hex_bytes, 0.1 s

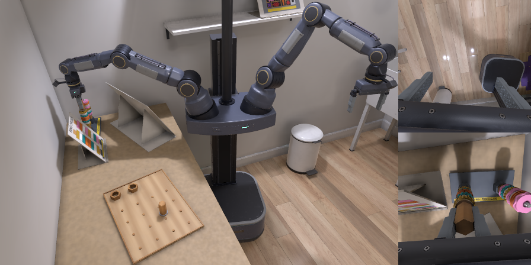R -684 728 1354, 0 100 0, -29 0 96, 25. L 644 610 1001, 0 100 0, -100 0 -8, 110. Base. Camera 1730, -3 57 82, 100 5 0

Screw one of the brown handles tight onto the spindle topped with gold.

7F88068018087FC600A6E8008047FE800800800000800800800
